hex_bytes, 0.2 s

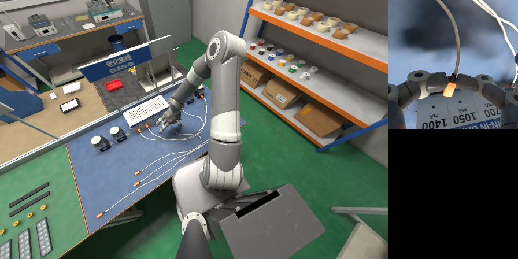R -181 827 533, -30 95 7, -82 -22 -54, 9, tips 0 -19 158, 30 94 177, 0 13 160, -30 93 176. Base. Camera 1698, 0 86 50, 100 0 0

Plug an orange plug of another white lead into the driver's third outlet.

7389E090E78984E6BAFFF8008177F88008137FF8007DB7ED80080D7F8800800800
